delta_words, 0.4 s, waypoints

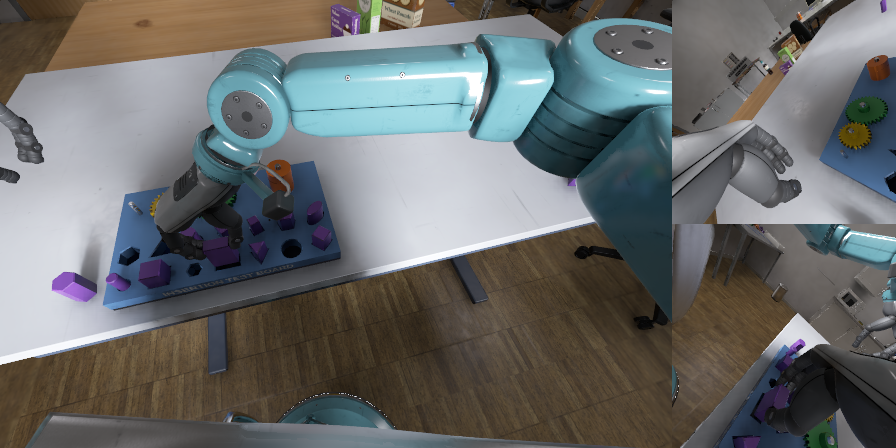R -167 346 193, 1 100 0, -97 1 -24, 31, tips 15 24 124, 21 69 125, 4 70 125. L -420 269 274, 0 100 0, -16 0 -99, 20, tips 15 -29 124, 21 -64 125, 4 -65 126. Camera 428, 0 83 55, 100 0 0

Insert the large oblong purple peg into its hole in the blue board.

R down 2 tipaway 0 close 15t502518495i500489497m500495498 L right 0 close 1t500499500i500501500m500500500
